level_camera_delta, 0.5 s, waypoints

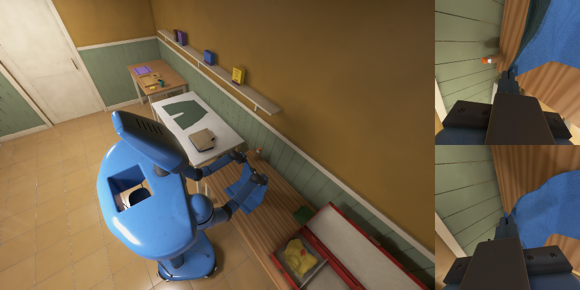R 423 1237 763, 56 74 38, -61 68 -41, 4. L 281 1237 973, 56 74 38, -61 68 -41, 1. Base. Camera 2364, 2 73 68, 100 -3 0

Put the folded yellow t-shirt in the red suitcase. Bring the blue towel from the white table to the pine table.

R552560530499496501498 L533547519500497501501 B500500500
